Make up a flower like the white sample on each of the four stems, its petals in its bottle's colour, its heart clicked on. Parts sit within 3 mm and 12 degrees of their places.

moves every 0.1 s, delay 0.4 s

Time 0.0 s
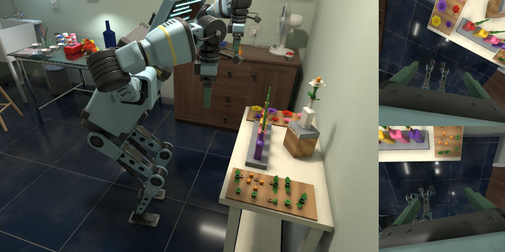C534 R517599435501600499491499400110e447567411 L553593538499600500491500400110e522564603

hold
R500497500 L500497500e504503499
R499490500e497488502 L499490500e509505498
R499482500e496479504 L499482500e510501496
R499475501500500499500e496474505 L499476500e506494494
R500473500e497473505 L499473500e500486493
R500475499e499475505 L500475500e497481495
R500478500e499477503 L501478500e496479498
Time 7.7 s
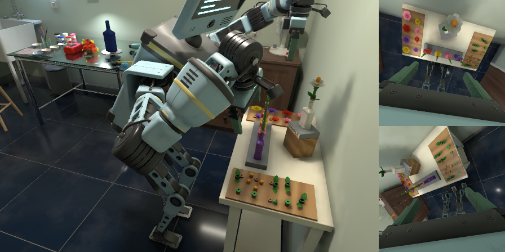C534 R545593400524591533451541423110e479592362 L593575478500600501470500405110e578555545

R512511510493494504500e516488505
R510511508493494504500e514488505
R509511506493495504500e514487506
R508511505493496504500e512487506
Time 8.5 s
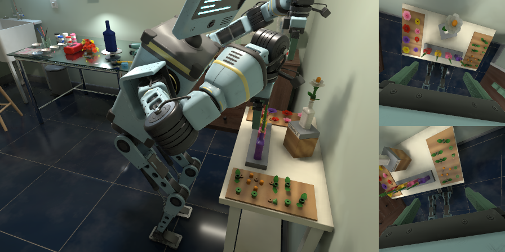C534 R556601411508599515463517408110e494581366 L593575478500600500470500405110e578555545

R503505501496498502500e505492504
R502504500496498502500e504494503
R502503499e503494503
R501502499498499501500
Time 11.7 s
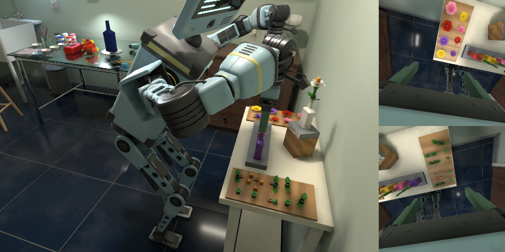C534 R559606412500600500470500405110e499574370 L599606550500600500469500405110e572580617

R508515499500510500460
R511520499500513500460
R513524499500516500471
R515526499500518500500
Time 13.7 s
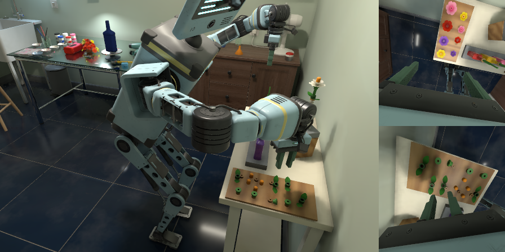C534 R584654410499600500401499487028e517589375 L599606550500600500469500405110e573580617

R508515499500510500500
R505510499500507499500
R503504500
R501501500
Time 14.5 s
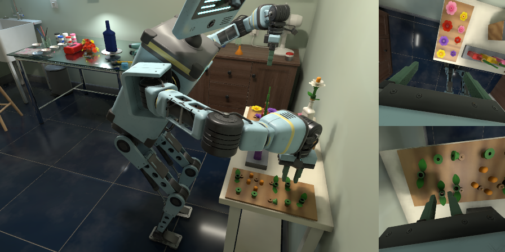C534 R592667410500600500402500518028e523595379 L599606550500600500469500405110e572580617

R499511501
R500511501
R500510501
R500508500
R500505500
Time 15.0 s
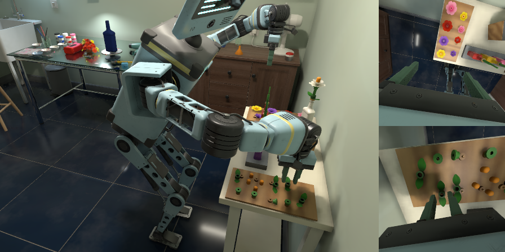C534 R591669410500600500402500518028e523597379 L599606550500600500469500405110e572580617

hold
hold
hold
R500499500500500500484
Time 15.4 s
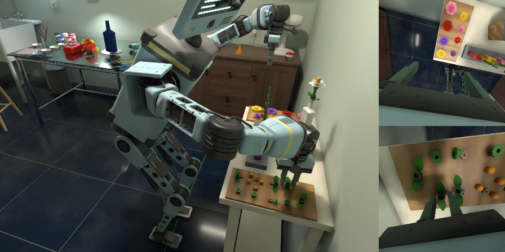C534 R591673410500600500402500518028e524599379 L599606550500600500469500405110e572580617

hold
R500500500
hold
R500496500
R500489500e500491500
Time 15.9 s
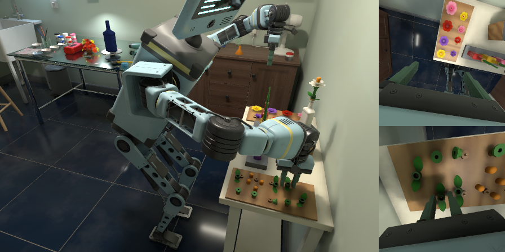C534 R591673410500600500402500518018e524599379 L599606550500600500469500405110e572580617

R500479503500499500500
R500470510500496500500
R500463518500492501500
R501459526499489501500
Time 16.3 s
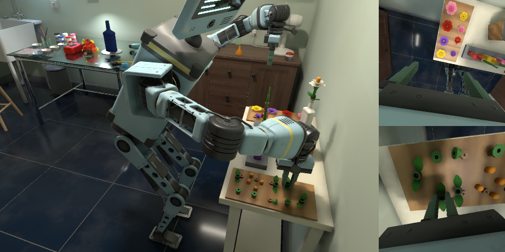C534 R591671410500600500402500518017e523597379 L599606550500600500469500405110e572580617

R500457530500488500500e509477510
R500456531500487500500
R500456531500487500500
R500458531500487501500
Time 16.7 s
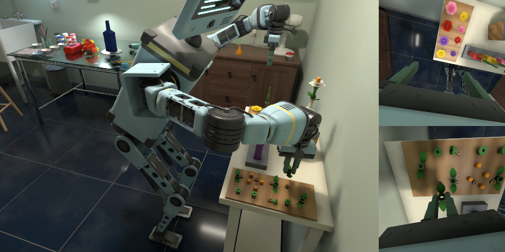C534 R591656417500600500400500508017e525590380 L599606550500600500469500405110e572580617

R501456531500487501500
R501457532500487501500e510477519
R500460534500487500500
R500463537500487500500
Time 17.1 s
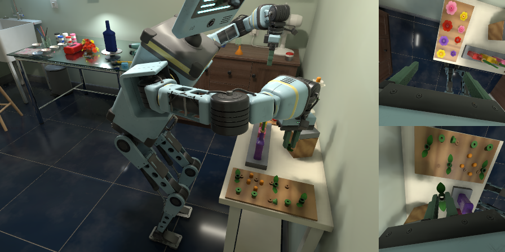C534 R591637430500600500401500489017e529581386 L599606550500600500469500405110e572579617

R500467542501486500500
R501475546501486500500
R501483549500486500500e517487534
R500490551500486500500
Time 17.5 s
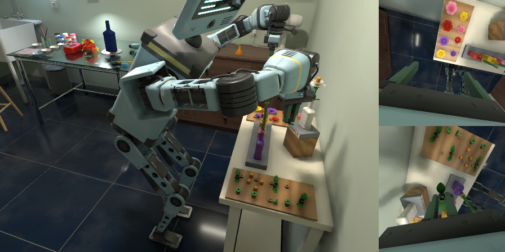C534 R591620445500600499405500469017e534572395 L599606550500600500469500405110e572580617

R500496552500486500500
R501501553500486500500
R501503553500487500500
R501505553500487500500e513500542
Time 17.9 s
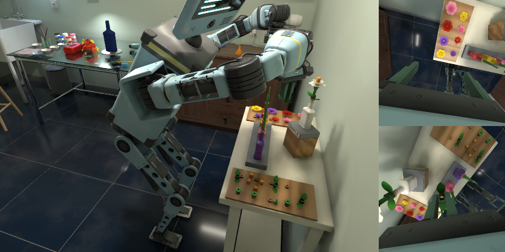C534 R591612466500600500413500450017e541567409 L599606550500600500469500405110e573580617

R501505549500488500500e510500541
R500506543500490499500e508502536
R500506533501492499500e506504527
R500505523501494500500e503503519
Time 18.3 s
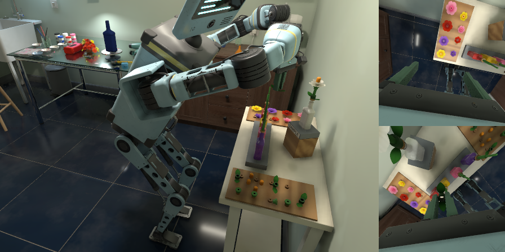C534 R591612488499600499425499434017e547567427 L599606550500600500469500405110e572580617

R500503513
R500501505500499500500
hold
hold
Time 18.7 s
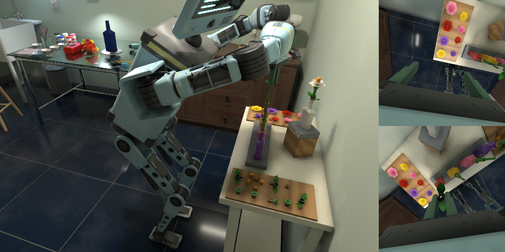C534 R591615503499600500434499425017e550569439 L599607550500600500469500405110e572580617

R500503500
R500506501
R500507501
R499506500
R499508500
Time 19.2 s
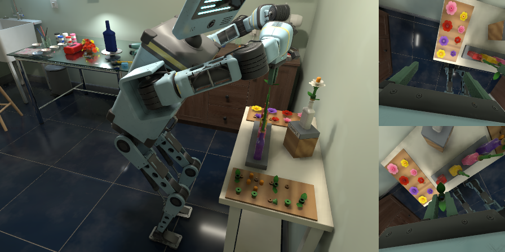C534 R590615505499600500435499424017e550569441 L599606550500600500469500405110e572580617

R500511499
R500514500
R500516500
R501516500
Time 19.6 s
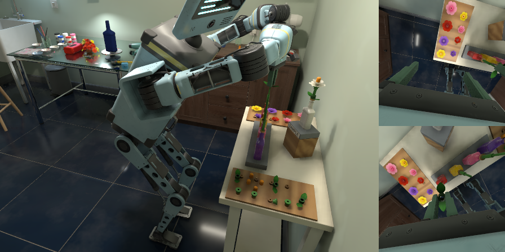C534 R590618505500600500435499424017e550570440 L599606550500600500469500405110e572580617

R500514499
R500510500
R500507500
R500504500
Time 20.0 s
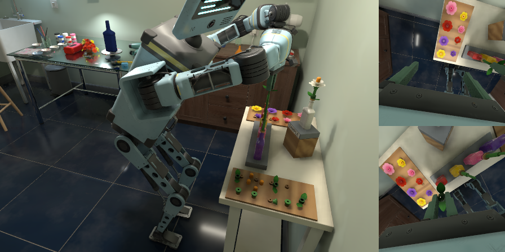C534 R590624505499600500435499424017e551574439 L599606550500600500469500405110e572580617

R500502500
hold
hold
R500505500
